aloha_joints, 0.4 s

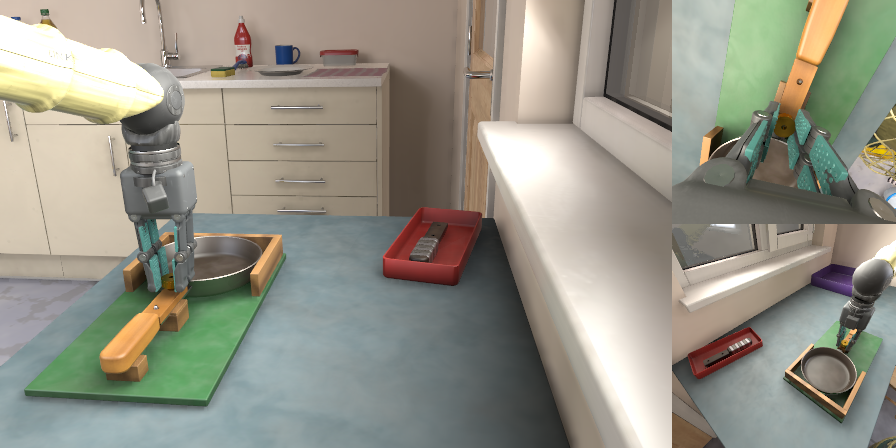R joints 137 48 48 123 -67 -72 -16, 597 -206 76, 0 0 -100, -97 23 0, 23. Torso joints 403. Camera 717 -999 409, 13 93 -33, 99 -14 -3
[2.388, 0.838, 0.843, 2.155, -1.166, -1.252, -0.286, 0.20, 0.403]

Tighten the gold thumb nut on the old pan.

[2.470, 0.778, 0.730, 2.155, -1.112, -1.170, 0.513, 0.16, 0.403]
